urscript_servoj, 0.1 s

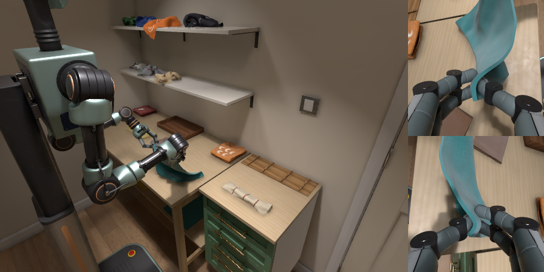R joints -14 -1 114 34 -80 -8, 413 -103 175, 31 56 -77, 92 2 39, 0, tips 0 -7 144, 12 6 145, -12 6 145. L joints -15 -3 115 31 -79 -4, 410 97 174, 34 -55 -77, -93 -7 -36, 0, tips 0 7 143, 12 -6 145, -12 -6 145. Torso joints 878. Base. Camera -109 -893 816, 59 65 -48, 73 -68 -3
servoj([-0.2408, -0.0175, 1.9905, 0.5883, -1.4016, -0.1459]) # right
rq_move(255) # right
set_thumb([0.000, -0.007, 0.144]) # right
set_index([0.012, 0.006, 0.145]) # right
set_middle([-0.012, 0.006, 0.145]) # right
servoj([-0.2690, -0.0599, 2.0080, 0.5418, -1.3782, -0.0739]) # left
rq_move(255) # left
set_thumb([0.000, 0.007, 0.143]) # left
set_index([0.012, -0.006, 0.145]) # left
set_middle([-0.012, -0.006, 0.145]) # left
set_torso([0.878])
set_base([0.000, 0.000, 0.0000])

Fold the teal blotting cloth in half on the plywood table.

servoj([-0.2334, -0.0068, 2.0594, 0.6013, -1.4750, -0.0980]) # right
set_thumb([0.000, 0.014, 0.131]) # right
set_index([0.012, -0.010, 0.137]) # right
set_middle([-0.012, -0.011, 0.137]) # right
servoj([-0.2691, -0.0577, 2.0879, 0.5437, -1.4586, -0.0775]) # left
set_thumb([0.000, -0.013, 0.132]) # left
set_index([0.012, 0.009, 0.137]) # left
set_middle([-0.012, 0.009, 0.137]) # left
